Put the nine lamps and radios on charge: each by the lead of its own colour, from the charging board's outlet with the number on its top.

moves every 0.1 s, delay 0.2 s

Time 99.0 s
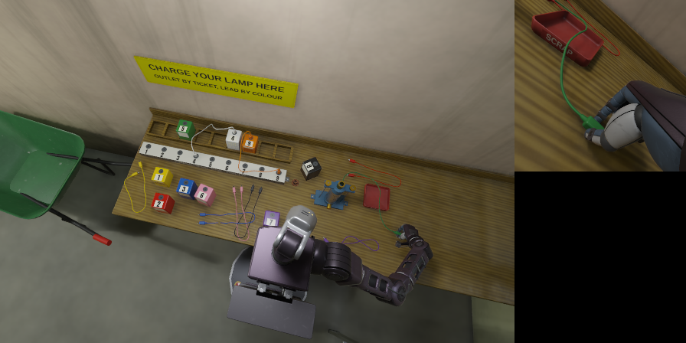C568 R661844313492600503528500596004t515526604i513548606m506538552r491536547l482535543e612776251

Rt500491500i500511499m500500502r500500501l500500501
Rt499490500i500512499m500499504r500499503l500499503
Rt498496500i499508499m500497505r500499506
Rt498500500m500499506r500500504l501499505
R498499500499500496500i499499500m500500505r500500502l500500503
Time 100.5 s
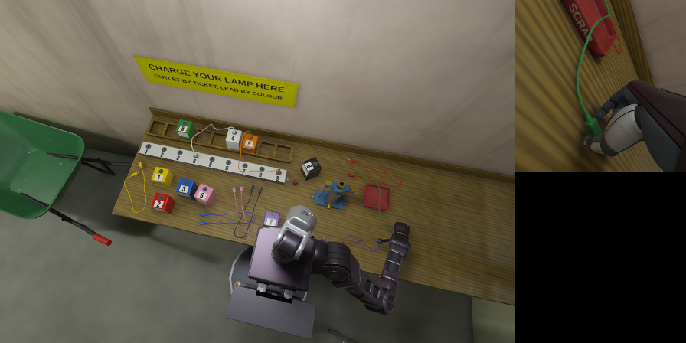C568 R660843314544589487528500596017t513519605i512560605m506536562r492534555l482534550e601784243

R496501502493500480500
R496501502494500481500
R497501501495500483500
R498501501496500488500
R498500500497500494500
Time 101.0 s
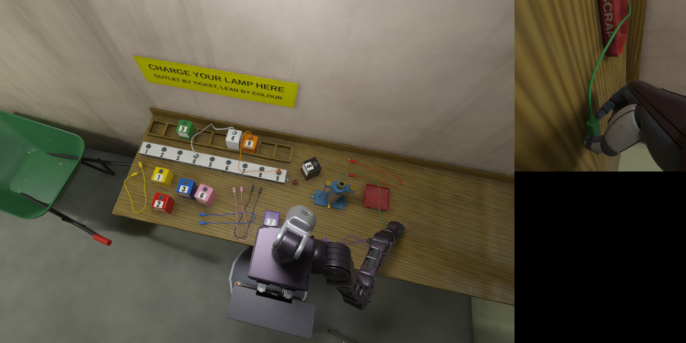C568 R659843314571567479528500596017t513519605i512560605m506536562r492534556l482533550e586796248

hold
hold
hold
R499501501500503499500
R499502501500507499500
R499502501500507500500
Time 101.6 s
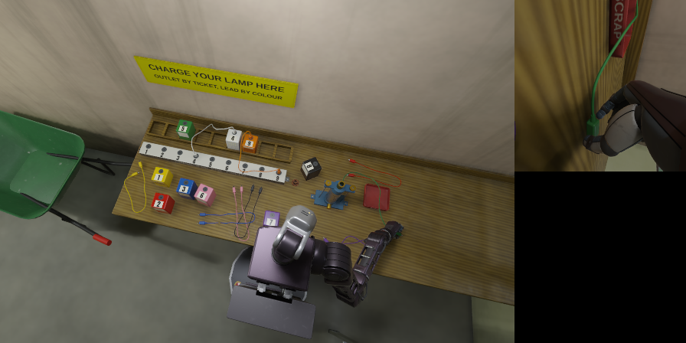C568 R659843314573564478528500596017t513519605i512560605m506536562r492534556l482533550e583797249

R498501501500505500500
R499500500500503500500
hold
hold
Rt500505500i500496500
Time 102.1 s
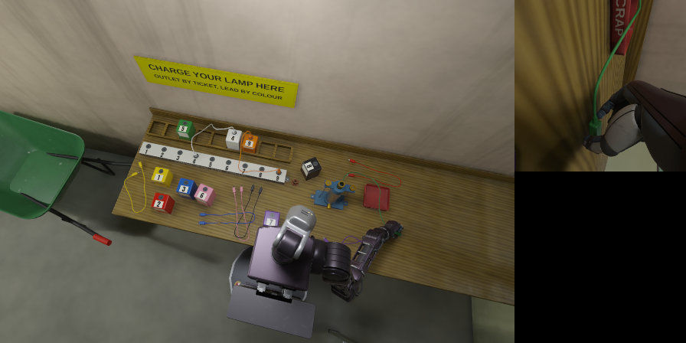C568 R659844313571564472537500593017t513519605i512560605m506536562r492534556l482533550e580800253

hold
Rt500505500i500495500
Rt500505500i501495500
hold
Rt500504500i501495500
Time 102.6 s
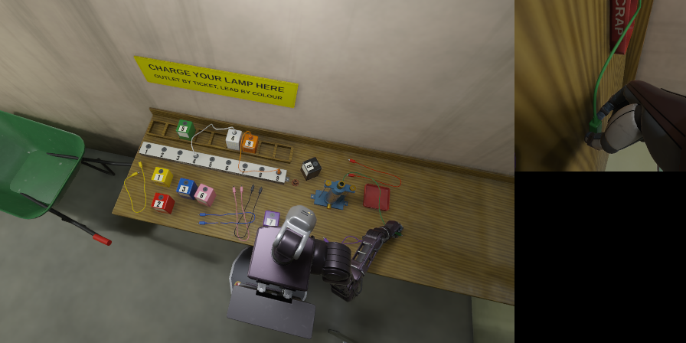C568 R659844313571564472537500593009t513524605i513555605m506536562r492534556l482533550e580800253

Rt500505500i500496500
Ri500495500
Rt500504499i500496499
Rt501512495i502488495m500500498r500500498l501500498
Rt502519492i504481491m500500497
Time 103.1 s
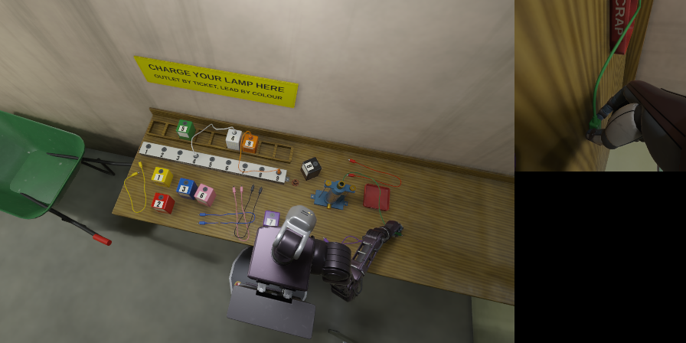C568 R659844314571564472537500593004t513527605i513551606m506536562r492534556l482533550e580800253

Rt502520491i504481491r500500497
Rt502520492m500500497l501500498
Rt505519493i498482492m500500497r500500498
Rr500500498l501500498
Rt507520492m500500497r500500498l500500498
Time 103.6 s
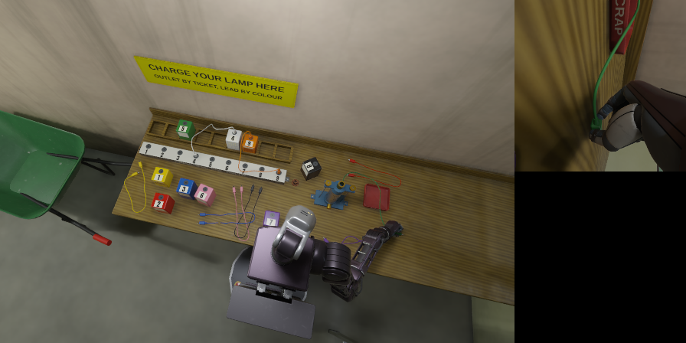C568 R659844313571564472537500593002t510529604i514549605m506536558r492534552l483533547e580800253

hold
Rm500500497r500500498l500500498
R498495502501500500500
R496483504502499501500
R494467509506499501500m500501499r500501498l500501499
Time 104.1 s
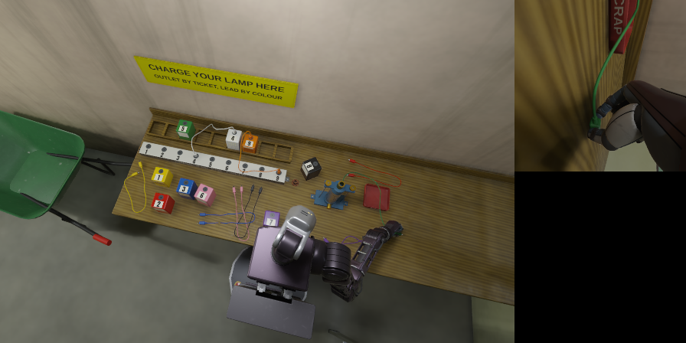C568 R659843314571564472537499593001t512529604i516550605m506536554r492533550l482533545e580800253

R490453514510498502500
R487446518513498502500
R485444520514497502500t506519492i500480491r500501499l500501499
R485445521515496502500
R486444521516496503500
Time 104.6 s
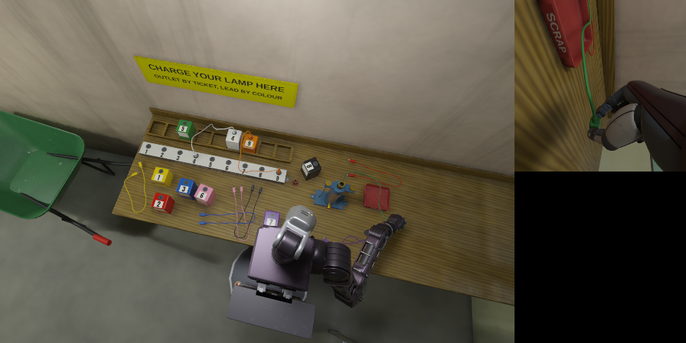C568 R654822321570570486534485593002t512529604i517550605m506537553r492534548l482534544e582797248

R486445521516496503500
R485445521515496503500
R485446522515495503500t506519492i500480491r499501499l500501500
R485445522516494503500
R485446522516494502500
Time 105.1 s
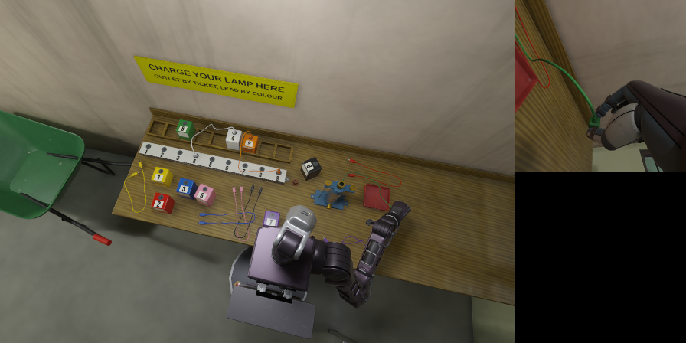C568 R647795331566575510529463588002t514529604i516550605m506537553r492535547l482535543e588795249

R485447521515494502500i503482492r500501500
R485445522515493502500t500519492
R485446522515493503500
R485446522516492503500t498518493
R485447522516492502500
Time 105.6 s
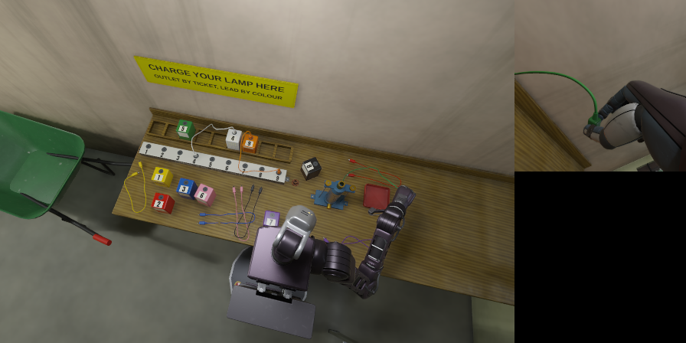C568 R639768343559572536522442579002t519529604i513550605m506537553r491536547l482535543e597792259

R485447522516492502500
R485446522515492502500
R485447522515492502500
R485446522515491501500t498519493i504481492
R485447522515490501500
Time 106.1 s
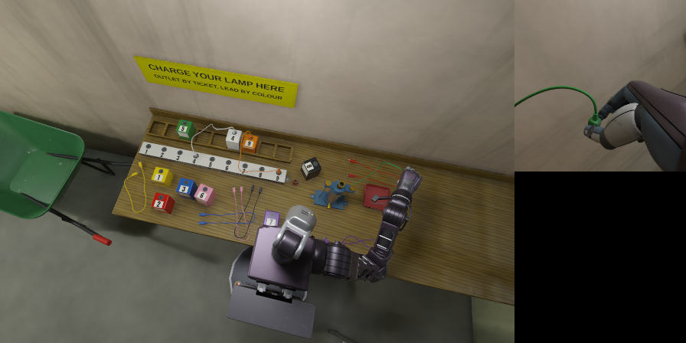C568 R632742354550562561516424564002t518529604i513550605m506537553r491536547l482535543e606786274

R485447522515490501500
R484448521515490501500
R484447522515490501500e507480537
R485447522515490501500
R485447522515490500500
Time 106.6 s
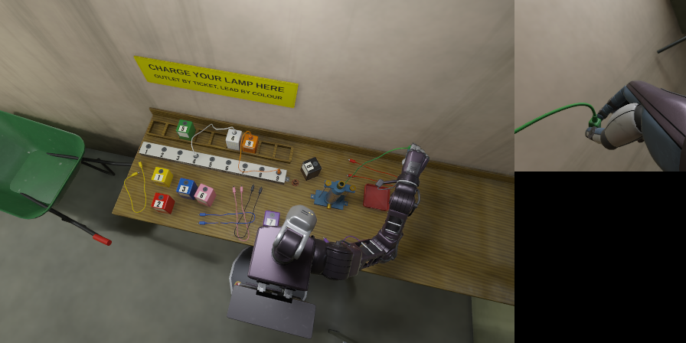C568 R624712366535543583508410543002t514529604i513550605m506537553r491536547l482535543e612776291

R487447518515491500500
R491447511515492500500
R501455495511497500500t501519492
R515471474506504500500
R526489457501510501500
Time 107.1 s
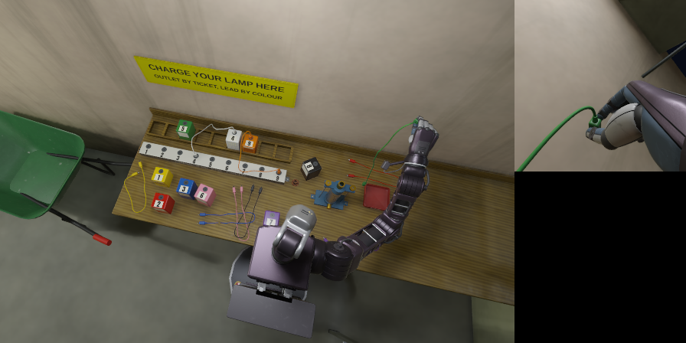C568 R620689372524525594505403524002t514529604i513550605m506537553r491536547l482535543e614764305

R531500449499513502500
R531505449497514502500
R529507451496514502500e507504473
R529507451496514503500e506503473
R531507451496514503500e508502464
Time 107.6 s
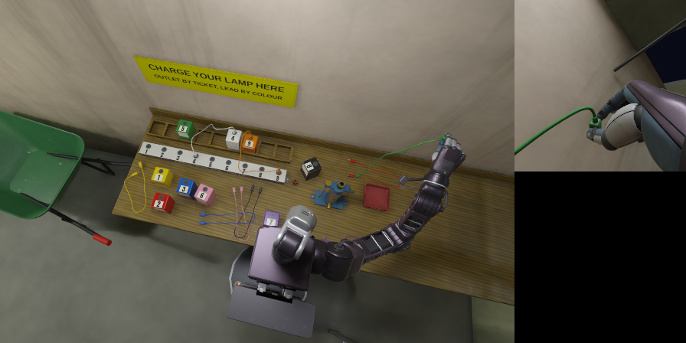C568 R636688350541527587513404524002t513529604i513550605m506537553r491536547l482535543e620764293

R531507451497514503500e508500458
R531506451497514504500e506499455
R531506451497514504500e503499459
R530506452497514504500e501499464
R530506452497514504500e499501468
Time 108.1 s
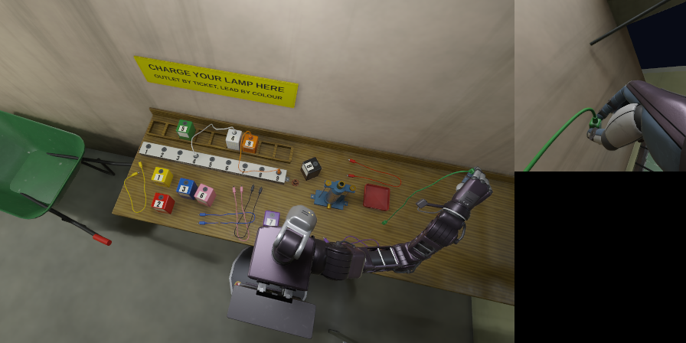C568 R653692325558535574524406525002t513529604i513550605m506537553r491536547l482535543e623764274

R531506452498514504500e498499471
R531506452498514504500e496500472
R531507453498514504500e497500480
R531507452498515504500e497499481
R532507452499515504500e497499483
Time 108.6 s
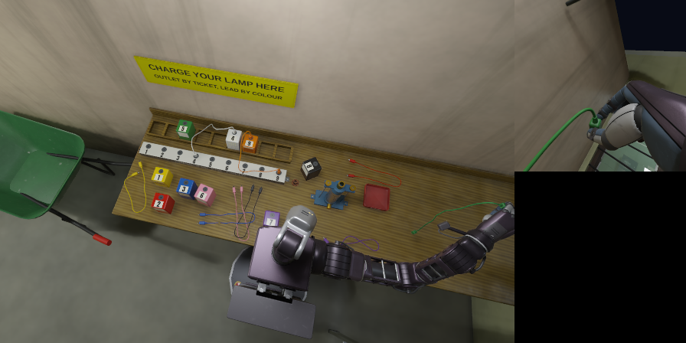C568 R669695301571541557536409522002t513529604i513550605m506537553r491536547l482535543e622764260

R532506452499514504500e498497486
R532506452500514505500
R528506457500513504500
R524505464500511503500
R515503477500508502500
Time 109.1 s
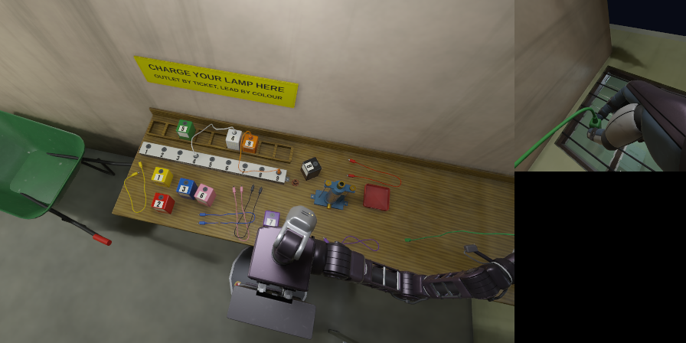C568 R686699277579547539546412513002t513529604i513550605m506537553r491536547l482535543e622762254

R507501490
hold
hold
hold
hold
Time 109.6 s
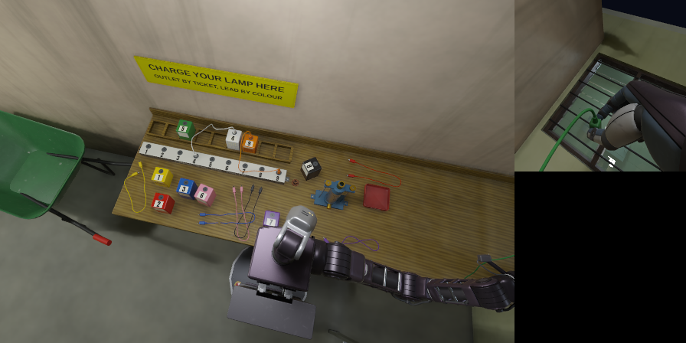C568 R691700271580549534549413510002t513529604i513550605m506537553r491536547l482535543e622761254

hold
hold
B500502501
B500508503
R498499501 B499516505
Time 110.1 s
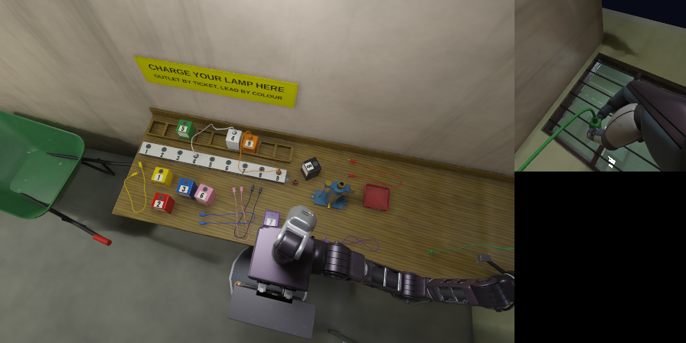C568 R691700271580549534549413509002t513529604i513550605m506537553r491536547l482535543e622762254

B499524508
B498532511
B498540514
B497546517
B497552519
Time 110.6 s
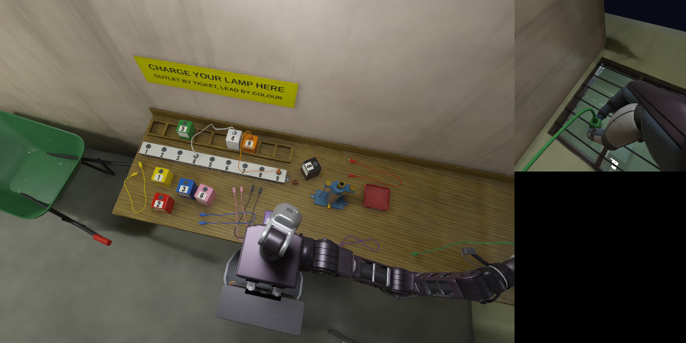C568 R677700278579549537548413511002t513529604i513550605m506537553r491536547l482535543e609762260

B497557520
B496562522
B496565523
B495570525
B496572526
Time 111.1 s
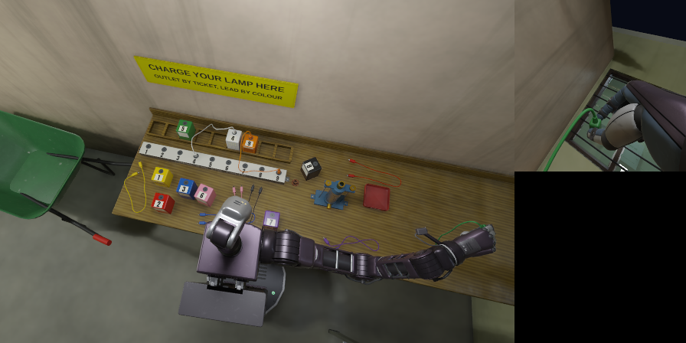C568 R645700295576549542547413515002t513529604i513550605m506537553r491536547l482535543e579762271

B495573526
B495574526
B495574526
B496572526
B496569525
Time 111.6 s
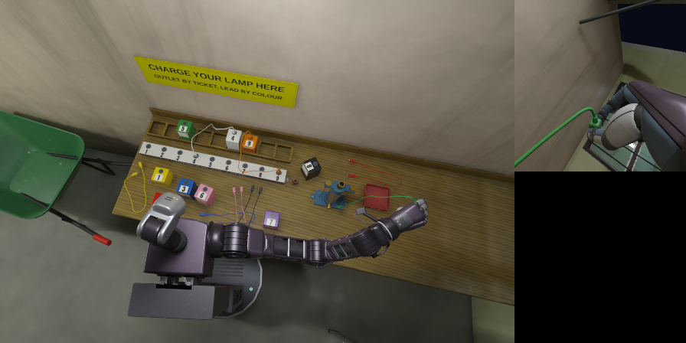C568 R603700312572549550546413519002t513529604i513550605m506537553r491536547l482535543e539762282

B495568524
B496563523
B496559521
Rt504519493 B497554519
B497548517
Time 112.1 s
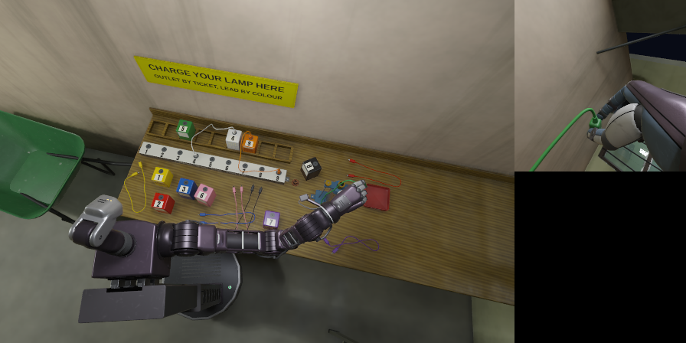C568 R564700324567549556544413523002t513529604i513550605m506537553r491536547l482535543e503762289

B498541515
B498534512
B499526509
B499518507
B500510504
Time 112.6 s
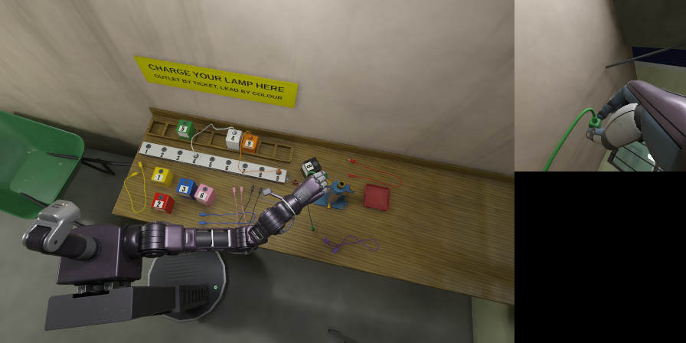C568 R539700330564549559543413525002t513529604i513549605m506537553r491536547l482535543e482762291

hold
hold
hold
hold
hold
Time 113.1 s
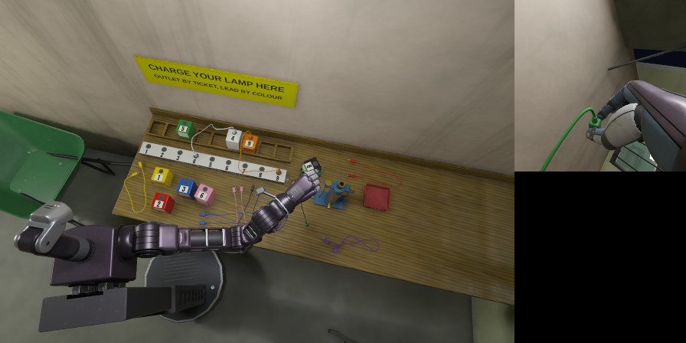C568 R538701330564549559543413526002t513529604i513549605m506537553r491536547l482535543e479762292

hold
hold
hold
hold
hold
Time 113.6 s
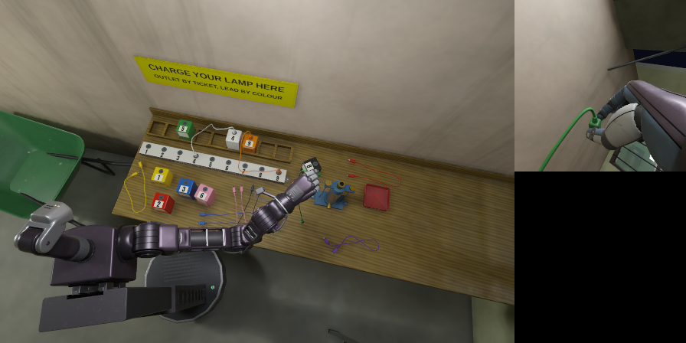C568 R538700330564549559543413526002t513529604i513549605m506537553r491536547l482535543e479762292

hold
hold
hold
R498497507501496500500
R498493515502492501500
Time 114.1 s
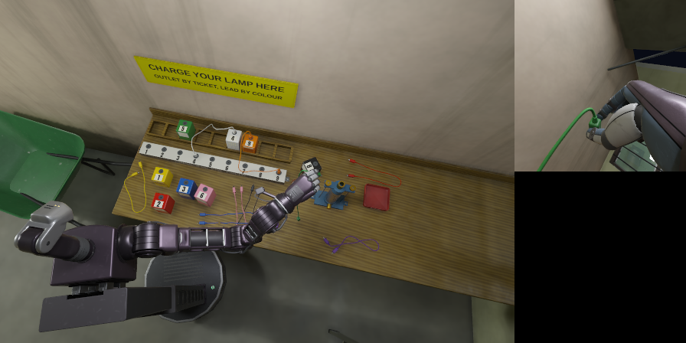C568 R538700330564549559543413526002t513529604i513549605m506537553r491536547l482535543e479762292

R497489523502488502500
R497487529503485502500
R497487532503483502500
R498486532504483503500
R498486532504483503500
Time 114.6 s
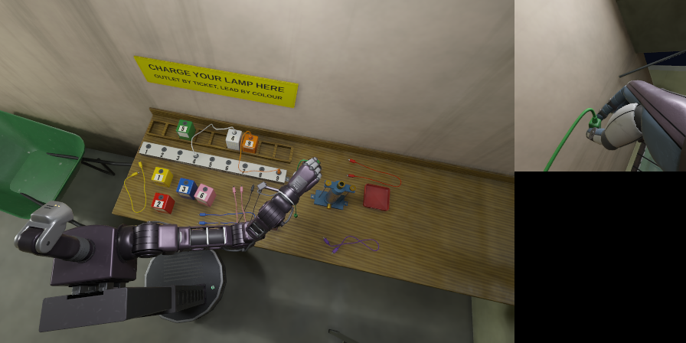C568 R537696342549548573539413531002t513529604i513549605m506537553r491536547l482535543e481755294

R498487531504483503500
R497488528503485502500
R498490521502489502500
R498494512501494501500t502520492
hold
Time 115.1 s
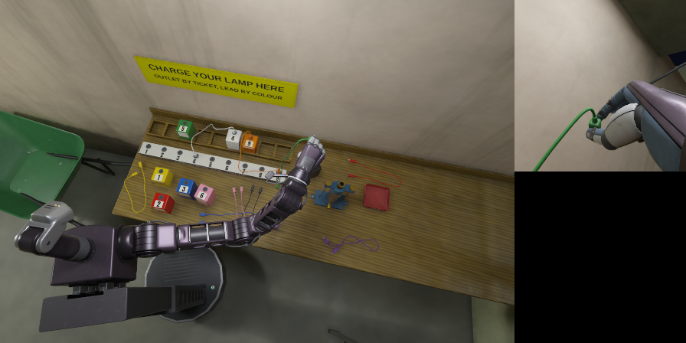C568 R535690356526546585535414536002t513529604i513549605m506537553r491536547l482535543e484746296

hold
hold
hold
hold
hold
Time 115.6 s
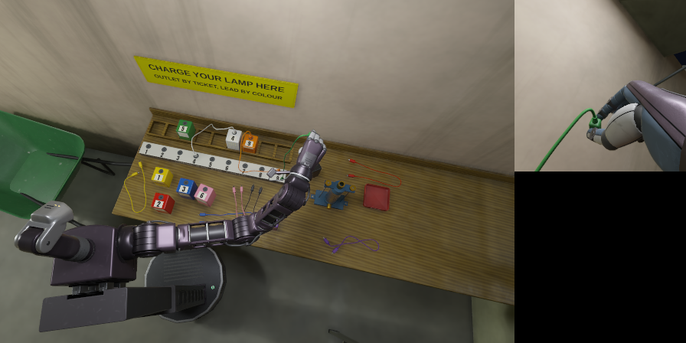C568 R535689357524546586535413536002t513529604i513549605m506537553r491536547l482535543e484745296

hold
hold
hold
hold
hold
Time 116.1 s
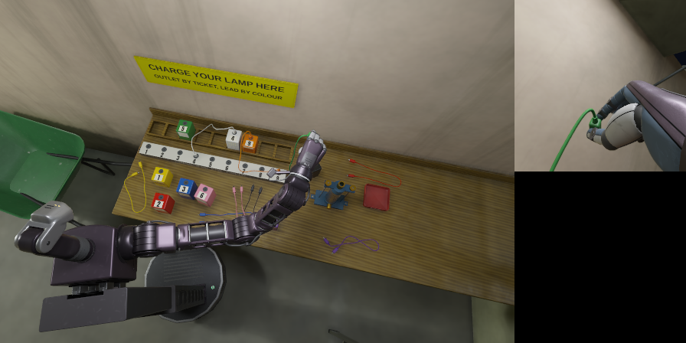C568 R535689357524546586535413536002t513529604i513549605m506537553r491536547l482535543e484745296

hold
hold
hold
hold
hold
